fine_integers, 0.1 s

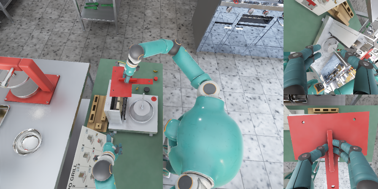R 502 -192 393, 24 8 -97, 33 -95 0, 5, tips 0 -12 145, 12 10 146, -12 10 146. L 421 150 334, 14 -62 -77, 63 -54 55, 51, tips 0 34 146, 12 -33 147, -12 -33 147. Base. Camera 273 290 1174, 12 -47 -88, -94 -34 5
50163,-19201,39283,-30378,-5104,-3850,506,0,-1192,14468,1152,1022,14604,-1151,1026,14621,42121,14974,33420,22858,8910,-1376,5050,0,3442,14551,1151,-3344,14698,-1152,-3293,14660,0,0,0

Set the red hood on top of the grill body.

50555,-14397,39185,-30464,-4856,-3982,0,0,2314,12162,1152,-1970,12806,-1151,-1982,12864,42103,14996,33520,22855,8900,-1350,5017,0,3416,14548,1151,-3401,14703,-1151,-3263,14657,1,2,0
